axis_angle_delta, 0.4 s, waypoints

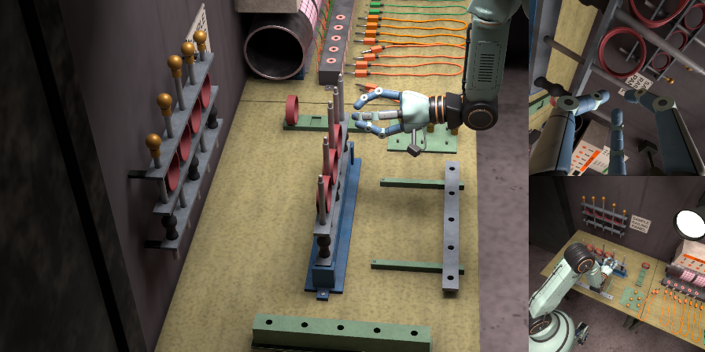R 530 -176 220, 99 -2 -13, 13 0 99, 27, tips 0 -21 147, 18 11 147, -18 11 146. Base. Camera 385 1378 1319, 18 -76 -63, -98 -17 -8

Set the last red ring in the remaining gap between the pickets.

position: 2.9 -13.8 -3.3; rotation: 0.05 0.99 0.15 2.5; gripper: 2.6; thumb: 0.0 0.0 0.0; index: 0.0 0.0 0.0; middle: 0.0 0.0 0.0
base: 0.0 0.0 0.0
